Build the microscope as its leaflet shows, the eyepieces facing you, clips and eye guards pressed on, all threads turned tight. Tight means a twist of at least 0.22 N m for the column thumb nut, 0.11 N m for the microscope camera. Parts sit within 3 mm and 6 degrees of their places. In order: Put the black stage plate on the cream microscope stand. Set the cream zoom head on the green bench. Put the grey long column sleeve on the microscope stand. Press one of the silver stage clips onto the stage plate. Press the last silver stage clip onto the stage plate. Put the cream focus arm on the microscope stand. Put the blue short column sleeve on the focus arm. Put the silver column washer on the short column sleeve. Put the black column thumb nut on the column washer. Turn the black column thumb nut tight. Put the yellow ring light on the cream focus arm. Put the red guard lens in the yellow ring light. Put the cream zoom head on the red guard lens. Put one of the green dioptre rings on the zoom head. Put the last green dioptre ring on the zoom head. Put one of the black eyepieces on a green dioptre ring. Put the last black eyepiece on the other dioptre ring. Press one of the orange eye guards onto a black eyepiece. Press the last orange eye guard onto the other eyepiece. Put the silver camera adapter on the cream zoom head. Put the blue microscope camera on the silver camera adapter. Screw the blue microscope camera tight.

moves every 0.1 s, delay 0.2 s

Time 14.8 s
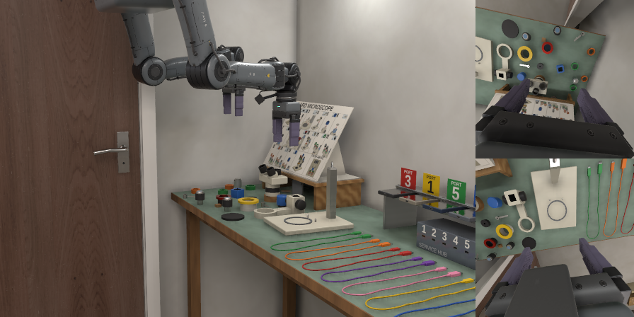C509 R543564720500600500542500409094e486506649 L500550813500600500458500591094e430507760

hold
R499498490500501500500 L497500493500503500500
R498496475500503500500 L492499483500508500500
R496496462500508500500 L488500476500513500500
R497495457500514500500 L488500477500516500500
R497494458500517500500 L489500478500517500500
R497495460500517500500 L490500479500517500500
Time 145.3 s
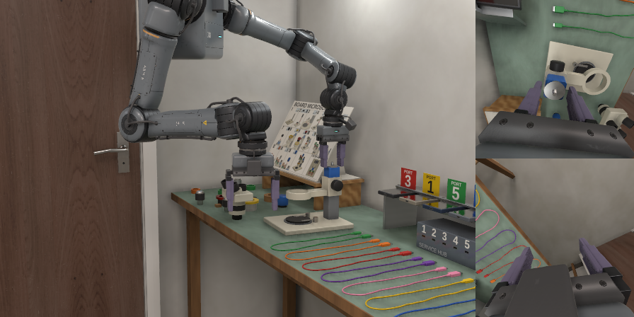C509 R514586594500600500400500493094e441541646 L582584730500600501406500466050e562485793

L491498521500483500500
L492500517500481500500
L494500512500481500500
L495500510500481501500
L496500509500481500500
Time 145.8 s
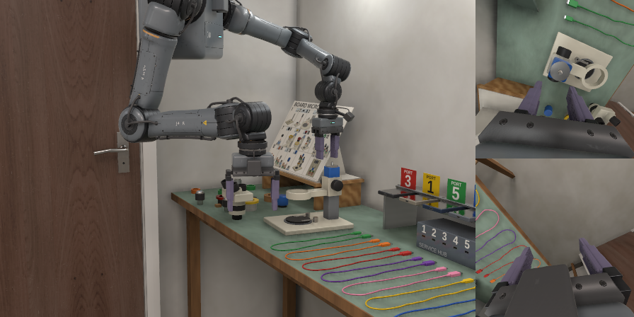C509 R514586595500600500400500493094e441541646 L578579738500600501417501445050e558483802

L496500509500481500500
L496500509500481500500
L496500509500481500500
L496500509500481500500
L496500509500481500500
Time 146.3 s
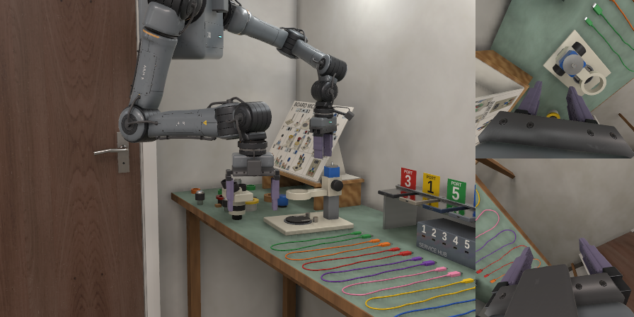C509 R514586594500600500400500493094e441541646 L576579743500600501442500418050e554484807

L496500509500482500500
L496500509500482500500
L496500509500481500500
L496500508500481500500
L495500508500481500500
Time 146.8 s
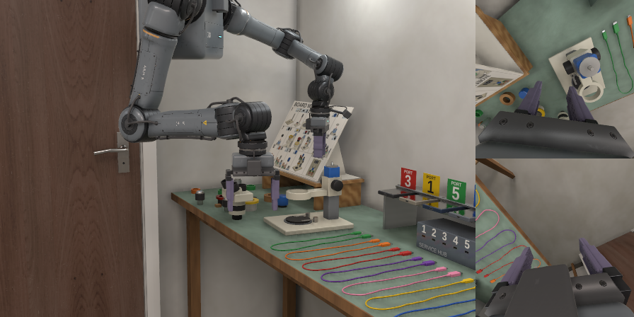C509 R514586594500600500400500493094e441541646 L573579748500600501475500403050e551484812

L495500509500481500500e494496508
L496500509500481500500
L496500509500481500500
L495500508500482500500
L495500508500482500500
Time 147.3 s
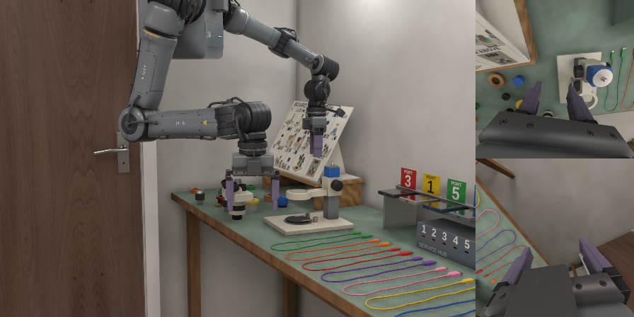C509 R514586594500600500400500493094e441540646 L571579753500600500512500401050e547483816

L495500509500481500500
L495500509500481500500
L495500508500481500500
L494500507500481500500
L494500508500481500500
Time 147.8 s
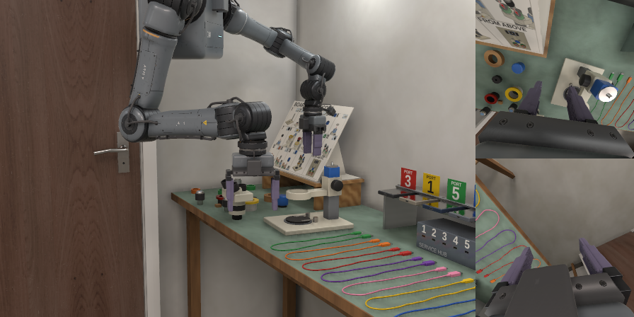C509 R514586594500600500400500493094e441540646 L568579758500600500547500412050e543482820

L495500508500482500500
L495500508500482500500
L494500508500481500500
L494500508500481500500
L494500508500481500500
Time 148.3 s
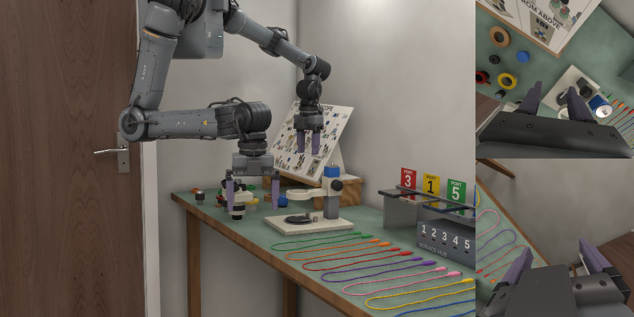C509 R514586594500600500400500493094e441540646 L565579762500600500575500434050e539482824

L493500508500481500500
L494500507500481500500
L494500507500481500500
L494500507500482500500
L493500508500482500500
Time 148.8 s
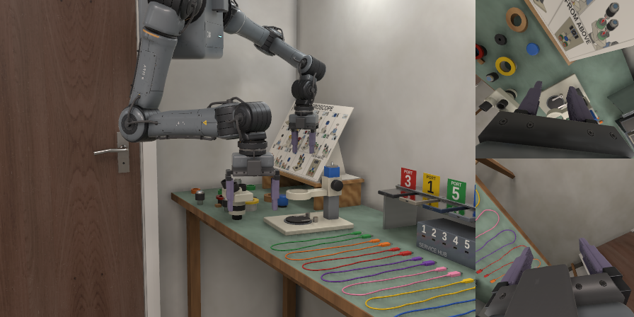C509 R514586594500600500400500493094e441540646 L562579766500600500594500466050e534480828

L493500508500481500500
L493501507500481500500
L493500507500481500500
L494500506500481500500
L493500507500481500500
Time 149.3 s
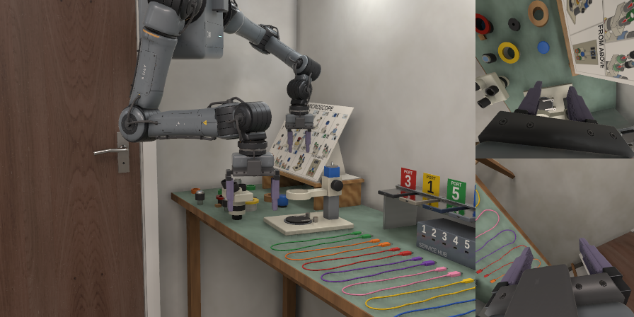C509 R514586594500600500400500493094e441540646 L558579771500600500600500502050e530479831

L493500507500482500500
L493500507500482500500
L493500506499481500500
L492500506499481500500
L492500507500481500500
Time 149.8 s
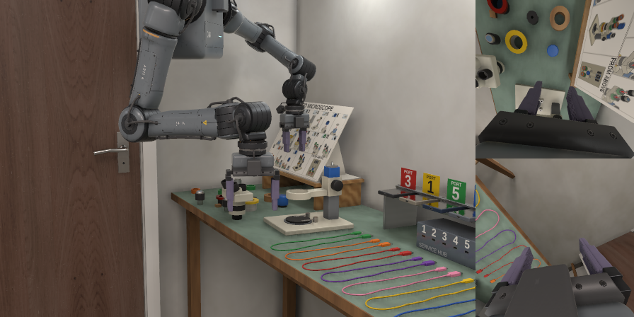C509 R514586594500600500400500493094e441540646 L554579774500600501593500537050e526477834

L493500506500481500500
L493500506500481500500
L492500506500481500500
L492500506500481500500
L492500507500482501500
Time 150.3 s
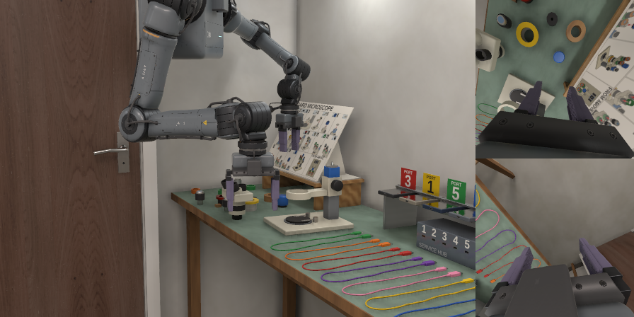C509 R514586594500600500400500493094e441540646 L550579778500600500573500568050e521474836

L493500506500482500500
L493500506500481500500
L492500506500481500500
L492500506500481500500
L492500506500481500500
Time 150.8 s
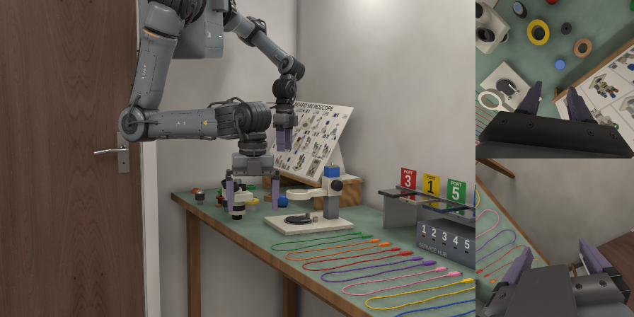C509 R514586594500600500400500493094e441540646 L546579781500600500544500590050e518471838

L492500506500481500500
L491500507500482500500
L489500508499482500500
L486500511499482500500
L481501515500484500500
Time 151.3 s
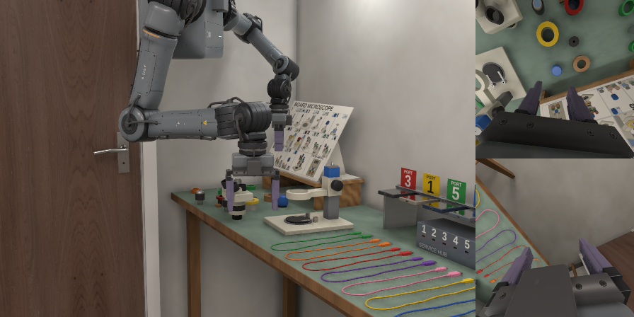C509 R514586594500600500400500493094e441540646 L541579785500600500509499600050e514467840

L483501513500488500500
hold
hold
hold
hold
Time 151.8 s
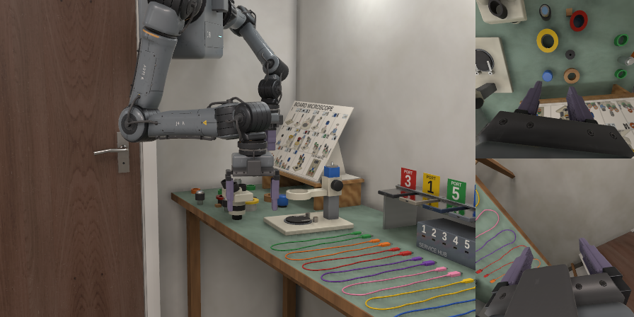C509 R514586595500600500400500493094e441540646 L534579791500600500484500599050e508461842

R500498500 L500497500
R500491500e500492500 L500491500e498493500
R500483500e500483500 L500483500e499485500
R500477500e500479499 L501477500e500479500
R500477500e500480499 L499477500e499478500
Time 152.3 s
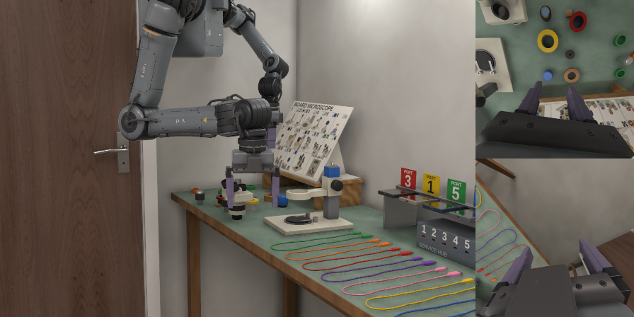C509 R514583594500600500400500493094e441539646 L534576790500600500484500599050e507460842

R500479500e500480500 L499480500e500480500
R500486500e501480502 L500486500e502484499
R500494500
hold
hold
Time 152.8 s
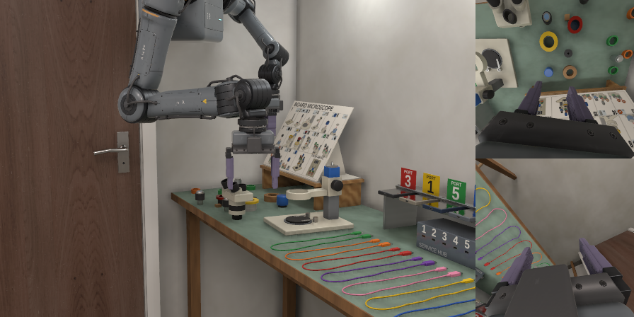C509 R514573594500600500400500493094e441528646 L534566790500600500484500599050e507448842

hold
hold
L494519504500500500504
L488539508
L484548509
L484550509500499500500
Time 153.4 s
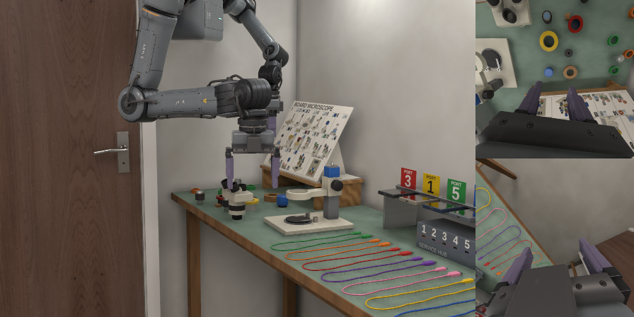C509 R514573594500600500400500493094e441527646 L533569791500600500484500599050e508449842

L484550509
L485550509
L485550510
L485549509
L486544508
